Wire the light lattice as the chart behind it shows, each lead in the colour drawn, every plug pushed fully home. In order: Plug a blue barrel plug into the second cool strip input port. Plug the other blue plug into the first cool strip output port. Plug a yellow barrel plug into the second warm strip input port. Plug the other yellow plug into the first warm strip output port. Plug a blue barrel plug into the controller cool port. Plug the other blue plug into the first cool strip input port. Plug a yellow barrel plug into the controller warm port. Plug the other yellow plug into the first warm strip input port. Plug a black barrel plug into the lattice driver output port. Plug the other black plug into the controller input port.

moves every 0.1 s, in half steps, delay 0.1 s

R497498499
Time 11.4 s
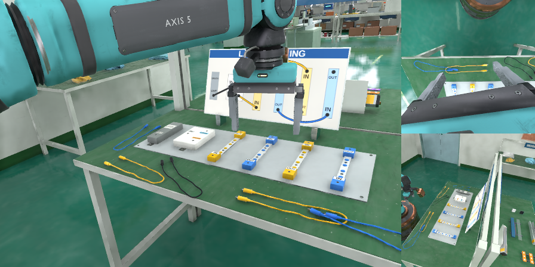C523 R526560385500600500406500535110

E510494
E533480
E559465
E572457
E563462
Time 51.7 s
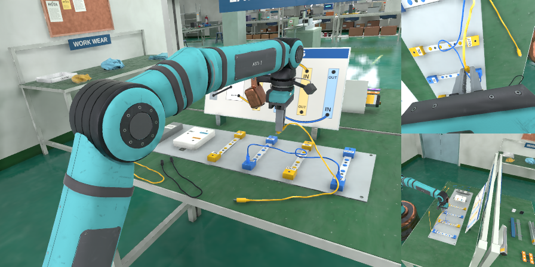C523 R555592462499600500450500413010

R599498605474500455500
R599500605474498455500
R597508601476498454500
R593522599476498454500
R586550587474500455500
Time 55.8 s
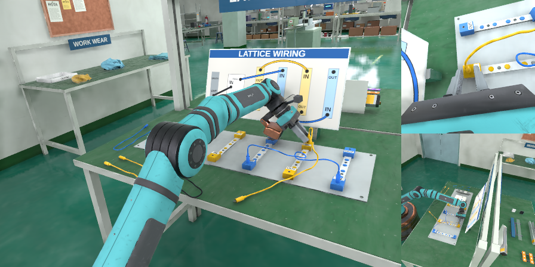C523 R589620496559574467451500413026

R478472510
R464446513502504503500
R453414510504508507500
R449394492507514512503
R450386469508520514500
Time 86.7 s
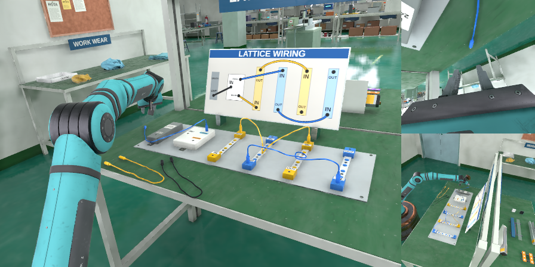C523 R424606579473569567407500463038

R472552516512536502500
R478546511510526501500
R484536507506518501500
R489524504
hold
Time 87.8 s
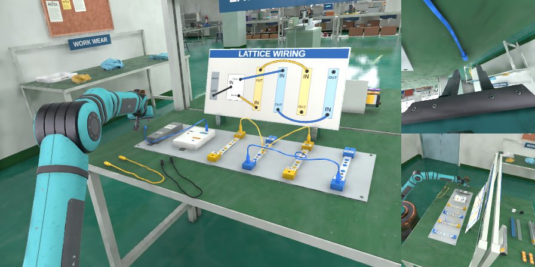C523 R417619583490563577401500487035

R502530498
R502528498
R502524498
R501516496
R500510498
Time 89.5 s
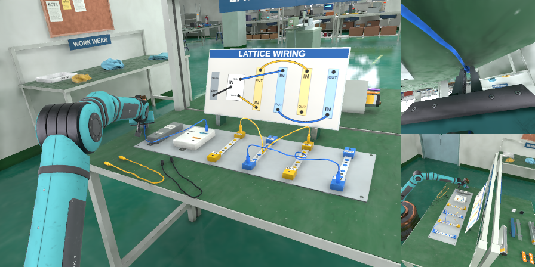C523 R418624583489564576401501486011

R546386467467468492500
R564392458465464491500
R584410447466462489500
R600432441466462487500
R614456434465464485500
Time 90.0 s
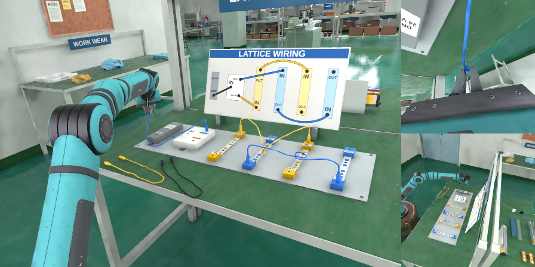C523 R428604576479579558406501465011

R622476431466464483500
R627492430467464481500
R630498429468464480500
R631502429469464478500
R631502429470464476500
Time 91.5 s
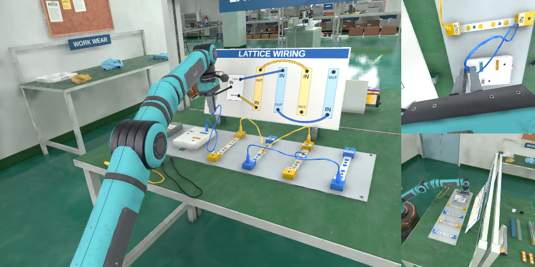C523 R505599537510599496458500409011

R636496440489462461500
R636496439491462463500
R637500441493462462500
R635504443495462462500
R632518445497462462500
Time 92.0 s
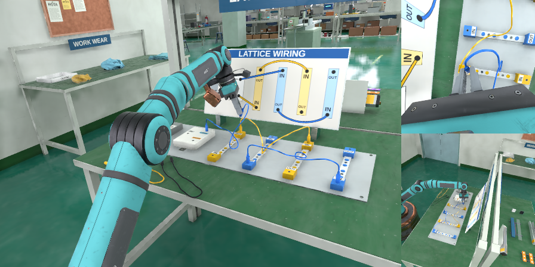C523 R533599525535593493482500402011

R622534450499464462500
R601552460501466464500
R573566472501470468500
R544566485502476476500
R523556491
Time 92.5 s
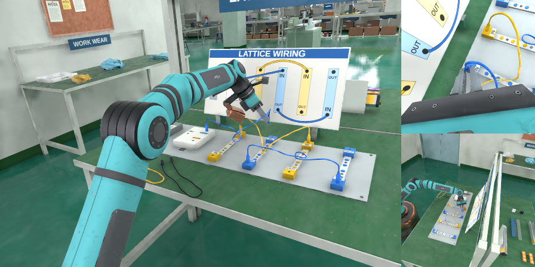C523 R556606515558582504506500400011

R508536497501492492500
hold
R498504498
hold
hold
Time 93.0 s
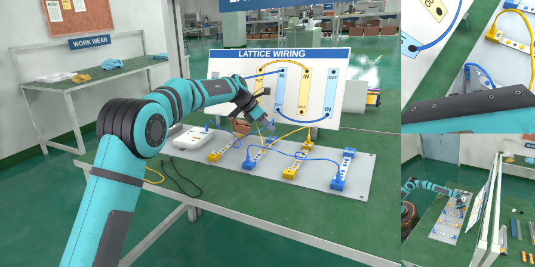C523 R560614514563578508513500401011

hold
hold
hold
R496496499
R496496501
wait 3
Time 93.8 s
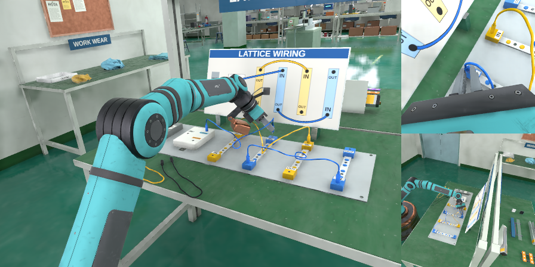C523 R559614515563578508513500401011

R498502498
R498508498
R498514500
R498514500500500498500
R498512500
R498510498
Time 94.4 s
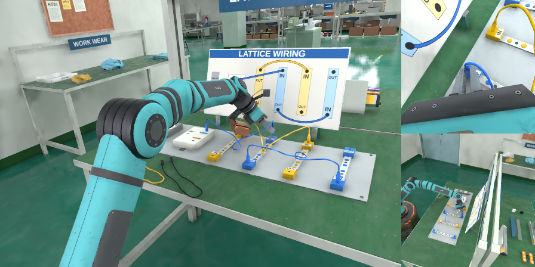C523 R559616515563577508513500401011

R498512498
R500514498500500502500
R500518500
R500526500499500504500
R500534500499500506500
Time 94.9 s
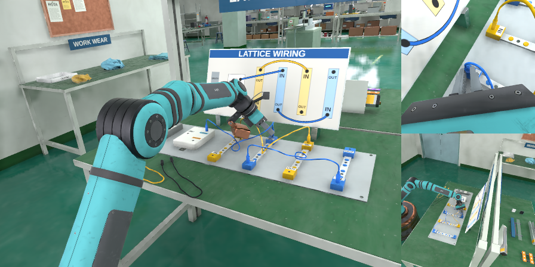C523 R559618515563577508513500401011

R500538498499500508500
R500538498
hold
R500520498497500506500
R500504498498500502500
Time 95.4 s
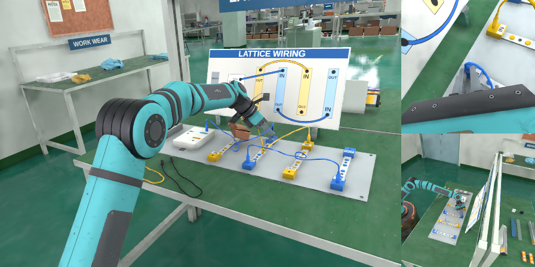C523 R559619515563577509513501401011

R500496498498500500500
R500494498
hold
hold
R500504498500500502500
R500514498
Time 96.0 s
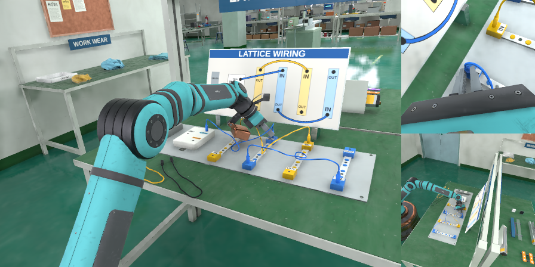C523 R559620515563577508513500401011

R500522498499500504500
R500530498499500506500
R500532500
hold
hold
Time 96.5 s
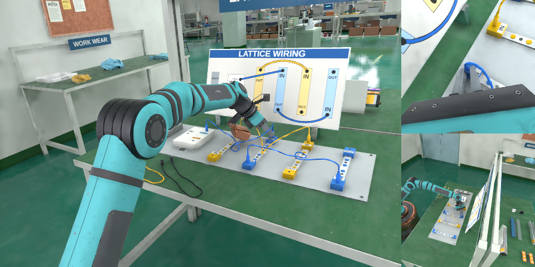C523 R559620515563577509513501401011

hold
R500514498498500504500
R500498498498500500500
R500494498
hold
hold
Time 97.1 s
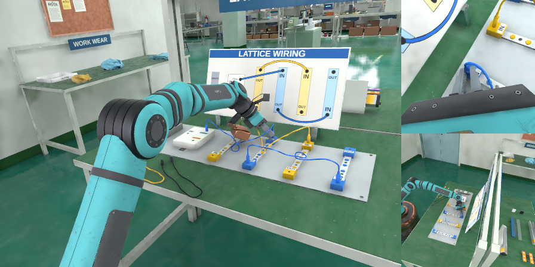C523 R559620515563577508513500401011

R498494498502500498515
hold
hold
R498496498500500500500
R496494498
R482482496
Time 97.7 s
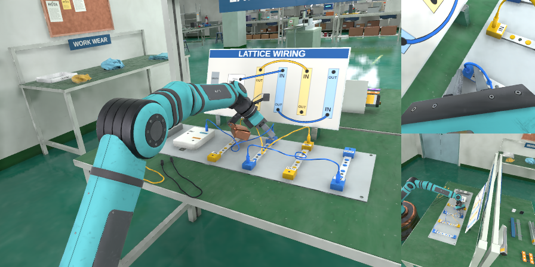C523 R559620515563577509513501401026

R465462493500500502500
R445430491498506512500
R429408487497510524503
R403416482496516534500
R379440479498518538500
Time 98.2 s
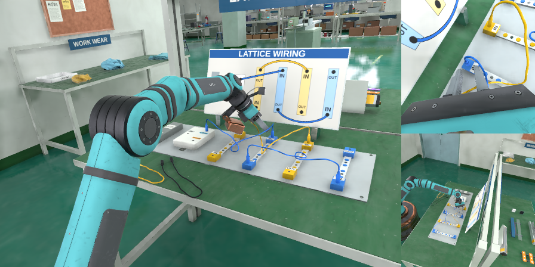C523 R551609513557582506509500400029

R357468476499520540500
R347482473500520542500
R345494472499520542500
R344498474500520542503
R343500474503520542500
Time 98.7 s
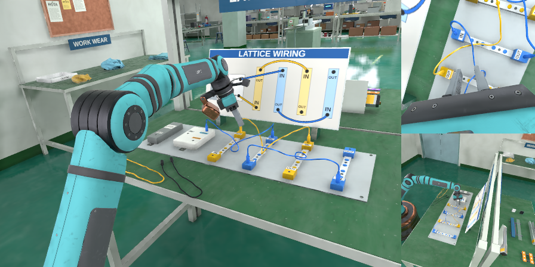C523 R526604509536593500497501400029

R344500475504520544500
R341500475506520544500
R342500475505520544500
R343498476506520542500
R344498476509520541503
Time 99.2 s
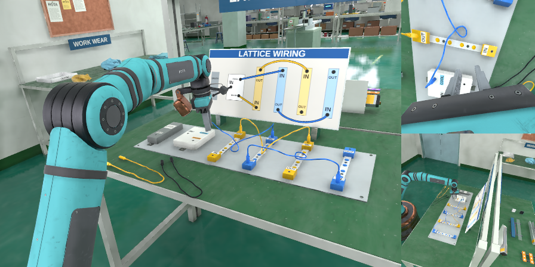C523 R491604504505600499482500402032

R344496476510520543500
R343496478512520542500
R344496480513520542500
R345496480513520540500
R347496479515520539500
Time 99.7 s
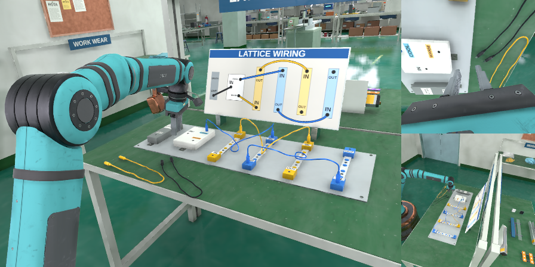C523 R463604500480598507470501405035

R347494479514520542503
R347494479516520541500
R347494481517520541500
R347496480519520538500
R349500481520520537500
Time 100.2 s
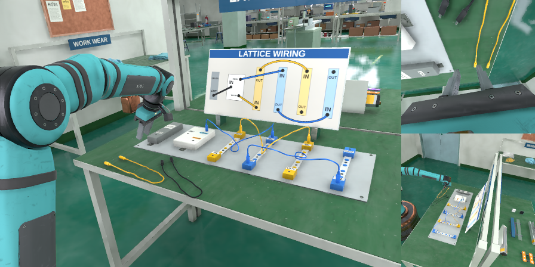C523 R432603496457588521457500410038

R356518482521520536500
R365536483522520536503
R392556486522518534500
R421568490518516529500
R453568495514512522500
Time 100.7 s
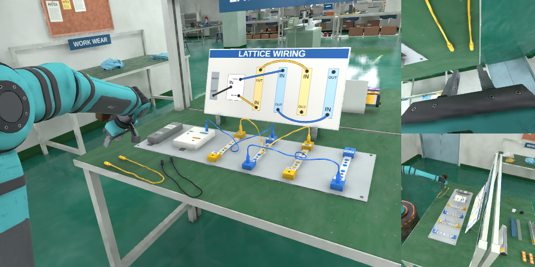C523 R403608493441571539445500416041

R476558497509508513500
R490536497506504508500
hold
hold
hold
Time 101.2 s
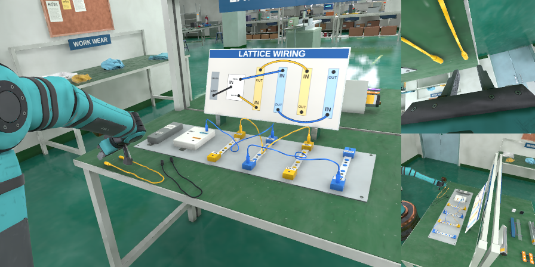C523 R397618493437561547441500420041

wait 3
R502498499
hold
hold
R502506499499500498479
R502516499
R502526499498498497500
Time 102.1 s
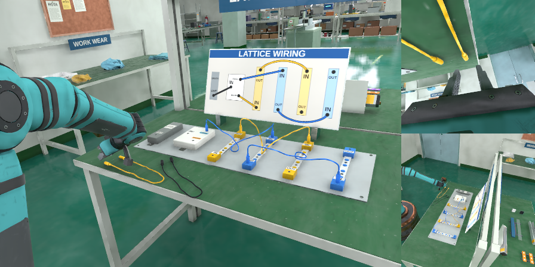C523 R397619493437562547441500420026

R502532499
R502530499
R502524499
R502516499
R500510497
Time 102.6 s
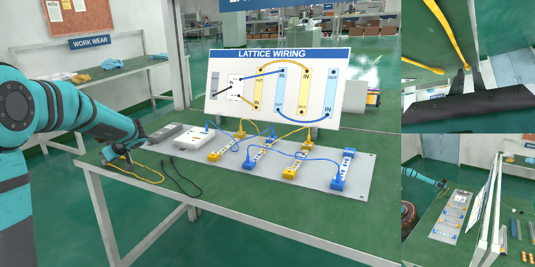C523 R397625493437563546441500419020

hold
hold
hold
R502498499500500500480
hold
hold
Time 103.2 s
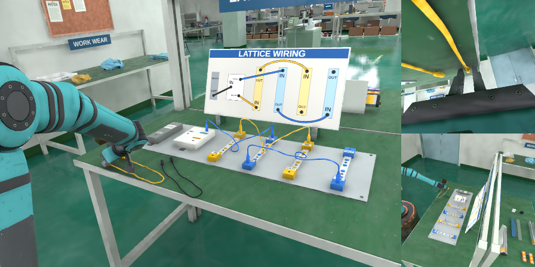C523 R397627493437563546441500419014

hold
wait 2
R511484502499500496500
R524470505496498491500
R537456507489492481500
R549450509480488472500
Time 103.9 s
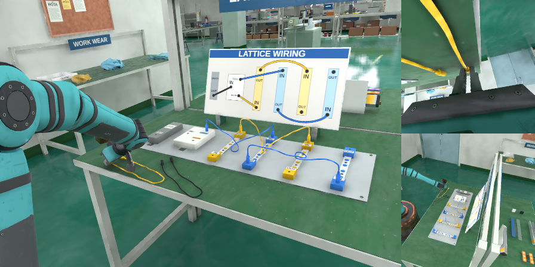C523 R399625494438564545441500419010

R559450510476486466500
R566450511474486462500
R571456514477486460500
R573460516478486460500
R576466515478486459500
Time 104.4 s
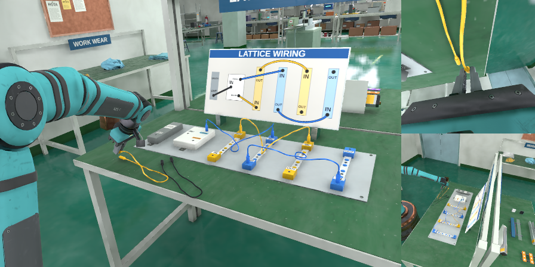C523 R410616496451582529449500414010

R578470516479486459500
R582476517480486458500
R583478518481484458500
R586484521482484458500
R586490520483484457500
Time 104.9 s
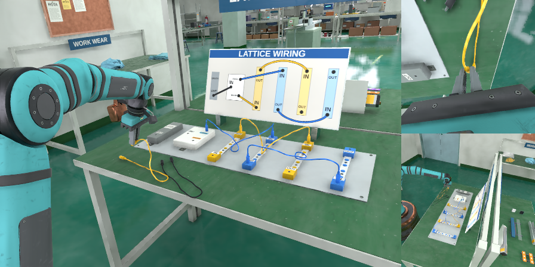C523 R426610500475596512458500409010

R586494522484486457500
R586496521485486457500
R586498523486484456500
R587498522486484456500
R588498523487484456500
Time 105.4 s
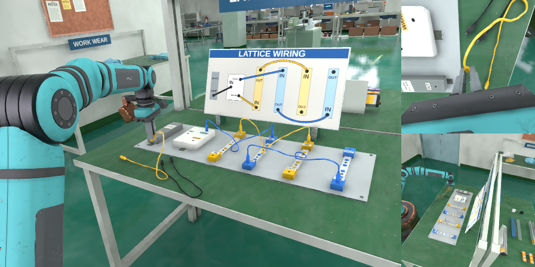C523 R444609505504600499468500405010

R589496523488484455500
R588496525489484453500
R587496525490484453500
R587498526491484455500
R585500524490486455500
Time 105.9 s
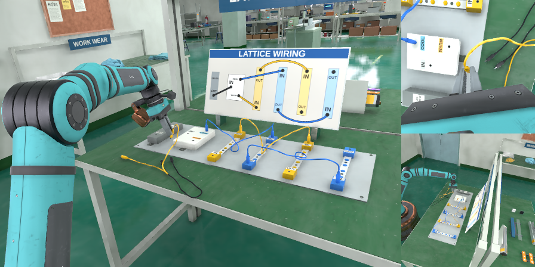C523 R462609510535594493479500402010

R580502523492486459500
R569504520494488465500
R553510516498490472500
R540514511499492482500
R525512505
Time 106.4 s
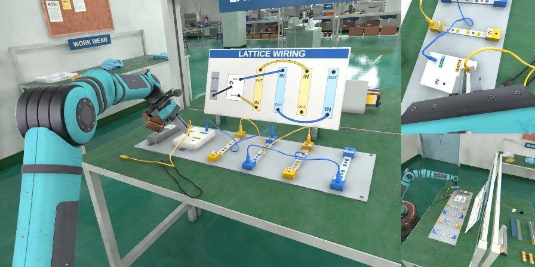C523 R477610515559580492487500401010

R514506500500498496500
R504502500
hold
hold
hold
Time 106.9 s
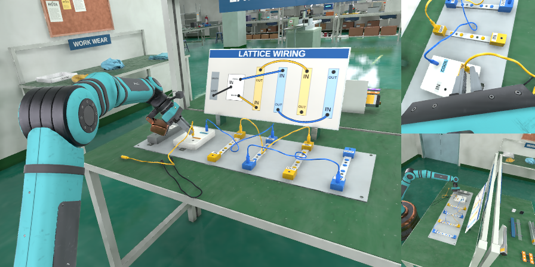C523 R480611516563577493489500401010

hold
hold
hold
hold
hold
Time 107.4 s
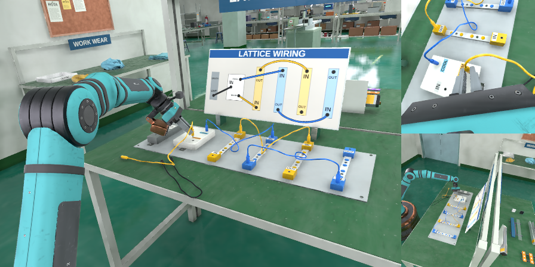C523 R480612516563578493489500401010

hold
hold
R502502498
R502506498
R500512498500500498500
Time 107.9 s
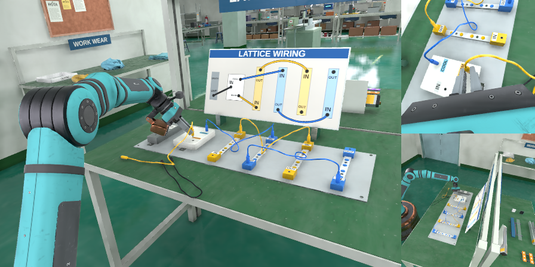C523 R480612516563578493489500401010

R500512498
R500512498
R502510498
R502512498500500502500
R502514498
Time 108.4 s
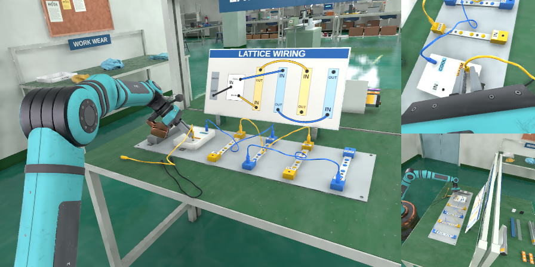C523 R480615516564577493489500401010

R502520498500500504500
R502528498
R502536498501500506500
R504538498499500508500
R504538498499500508500
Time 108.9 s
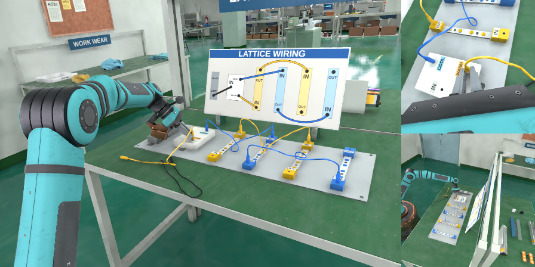C523 R480616516563577494489501401010

R504528498
R504512498498500502500
R502498498498500500500
R502494498
R502494498500500500500
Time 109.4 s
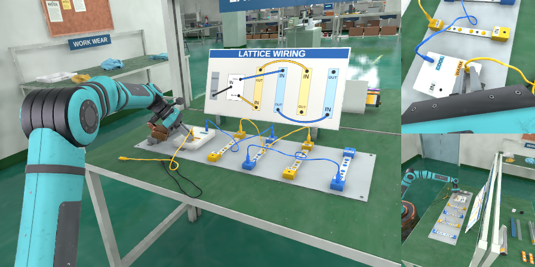C523 R480617516563577493489500401010

hold
hold
hold
R502494498502500500516
hold
hold
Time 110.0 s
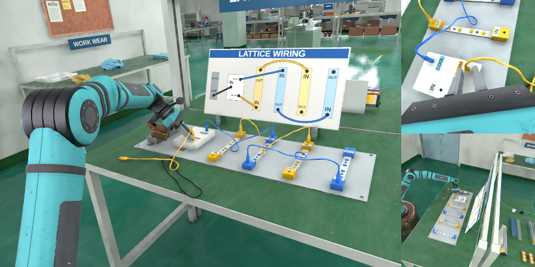C523 R480617516563577493489500401027

hold
R492488497
R478472498
R462458500501500508500
R452454499503500524500
R449454498504500538503
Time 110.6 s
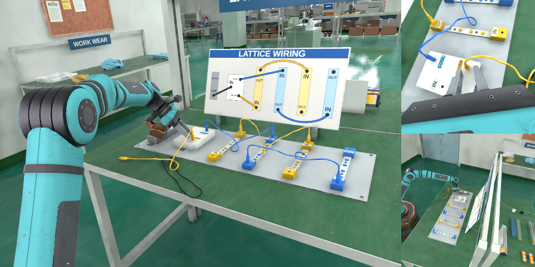C523 R477614516563578493489500401026

R451456491505502548500
R452460487506502552500
R452466481506502552500
R449472478506502552500
R445478475506502552500
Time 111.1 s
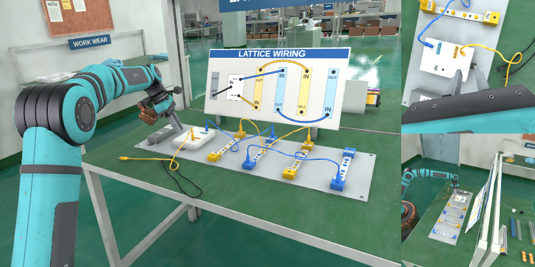C523 R467606515537593496488500401029

R443484475506502552503
R442488473506502552500
R442490475506502550500
R449492476506502546500
R457492481505502538500
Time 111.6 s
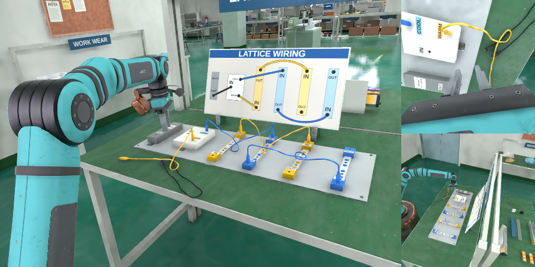C523 R455603510502600500487500401032

R468494484504502530500
R478496489503500520500
hold
hold
hold
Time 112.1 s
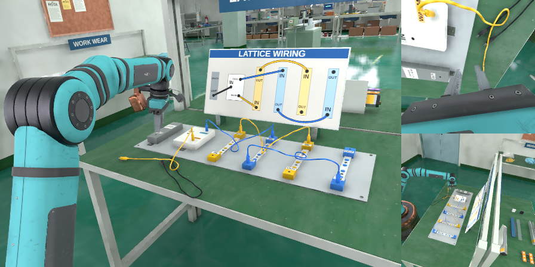C523 R449603508483598502486500401032

hold
R485498494501502508503
R464496491502502516500
R438494486506504527500
R417494484507504535500
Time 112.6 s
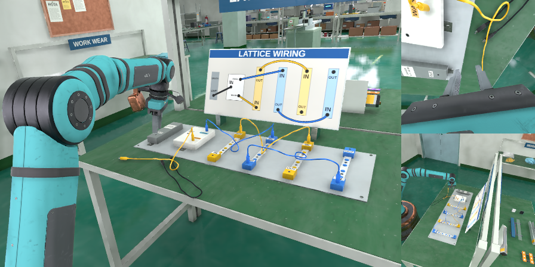C523 R445603507477597503486500401035

R404496482508506543500
R402502481507506545500
R406514483508506547500
R410528485508504547504
R418540486511506547500
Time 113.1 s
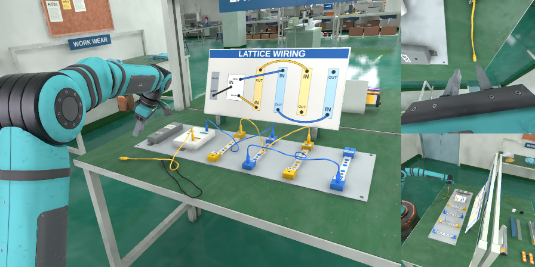C523 R425605504448585510481500402040

R426550487510506545500
R441554489508506541500
R453552491508504537500
R466548493506502527500
R474540493504502520500
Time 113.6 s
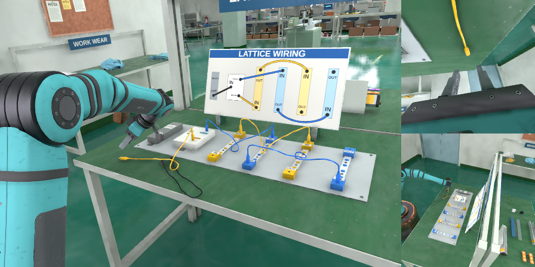C523 R413614502428568516478500402039

R485524495
hold
hold
R500498498
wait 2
R500506498500500500481
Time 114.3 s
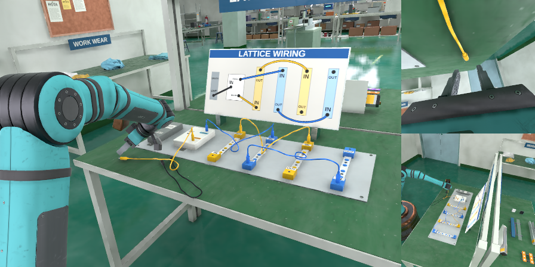C523 R411619502424563517478500403039

R500514498
R500526498500500502500
R500530498
R502530498
R502524498
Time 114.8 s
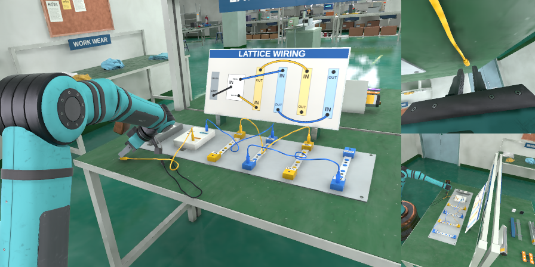C523 R411623501424563517478500403020

R502518498
R500512498
hold
hold
hold
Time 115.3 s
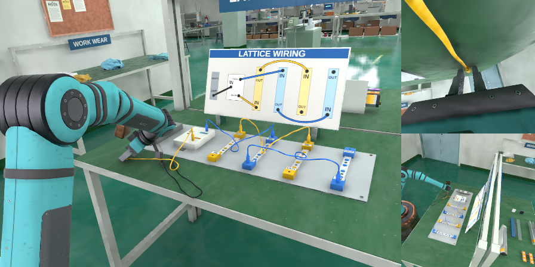C523 R411627501424562517478500403020

R502498498500500500480
hold
hold
hold
hold
